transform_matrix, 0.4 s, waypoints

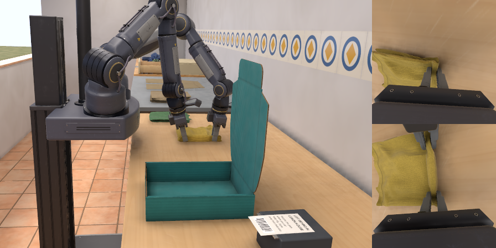R 369 25 20, 27 20 -94, -1 -98 -21, 13. L 497 26 19, -8 21 -97, -1 -98 -21, 13. Base. Camera 178 -1449 458, 13 96 -25, 99 -12 3
right matrix: 0.964 -0.008 0.265 0.369 -0.064 -0.978 0.201 0.025 0.258 -0.211 -0.943 0.020; gripper: 0.013
left matrix: 0.996 -0.009 -0.085 0.497 0.009 -0.978 0.207 0.026 -0.085 -0.207 -0.975 0.019; gripper: 0.013
base: 0.000 0.000 0.000

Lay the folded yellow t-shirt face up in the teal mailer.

right matrix: 0.965 -0.008 0.264 0.369 -0.063 -0.977 0.201 0.029 0.256 -0.211 -0.943 0.018; gripper: 0.006
left matrix: 0.996 -0.008 -0.087 0.497 0.010 -0.978 0.209 0.030 -0.087 -0.209 -0.974 0.017; gripper: 0.006
